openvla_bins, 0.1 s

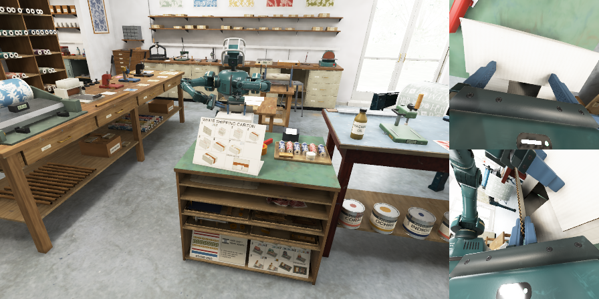R -10 -331 1924, 91 27 31, -15 92 -35, 5. L 85 -267 1852, -1 90 43, -98 -10 17, 110. Base. Camera 786, 1 -90 -44

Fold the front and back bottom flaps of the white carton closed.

128 128 128 128 128 128 69 128 123 123 127 127 127 255 128 128 128
